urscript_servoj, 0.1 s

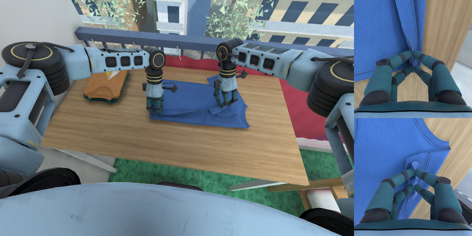R joints 90 14 -113 59 -73 90 12, 512 -144 51, -30 -17 -94, -82 -46 35, 0, tips 18 -5 131, 19 10 130, -19 9 129, -19 -5 129. L joints 86 29 -109 77 109 -86 44, 446 150 31, -41 -1 -91, -91 0 41, 0, tips 19 6 132, 19 -10 131, -19 -8 132, -19 8 132. Torso joints 678. Base. Head 8 60. Camera 121 10 561, 49 7 -87, 14 -99 0
servoj([1.5715, 0.2508, -1.9746, 1.0240, -1.2823, 1.5725, 0.2118]) # right
rq_move(255) # right
set_thumb([0.018, -0.005, 0.131]) # right
set_index([0.019, 0.010, 0.130]) # right
set_middle([-0.019, 0.009, 0.129]) # right
set_ring([-0.019, -0.005, 0.129]) # right
servoj([1.5033, 0.5052, -1.8947, 1.3415, 1.9068, -1.4937, 0.7731]) # left
rq_move(255) # left
set_thumb([0.019, 0.006, 0.132]) # left
set_index([0.019, -0.010, 0.131]) # left
set_middle([-0.019, -0.008, 0.132]) # left
set_ring([-0.019, 0.008, 0.132]) # left
set_torso([0.678])
set_base([0.000, 0.000, 0.0000])
set_head([0.1410, 1.0484])

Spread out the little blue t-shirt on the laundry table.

servoj([1.6310, 0.3528, -1.9626, 1.2144, -1.2668, 1.5581, 0.3486]) # right
set_thumb([0.018, 0.020, 0.114]) # right
set_index([0.019, -0.025, 0.106]) # right
set_middle([-0.019, -0.023, 0.107]) # right
set_ring([-0.019, 0.026, 0.106]) # right
servoj([1.5349, 0.5236, -1.9205, 1.3923, 1.9184, -1.4741, 0.7957]) # left
set_thumb([0.019, -0.021, 0.113]) # left
set_index([0.019, 0.027, 0.105]) # left
set_middle([-0.019, 0.030, 0.103]) # left
set_ring([-0.019, -0.030, 0.103]) # left
set_torso([0.677])
set_base([0.000, 0.000, -0.0001])
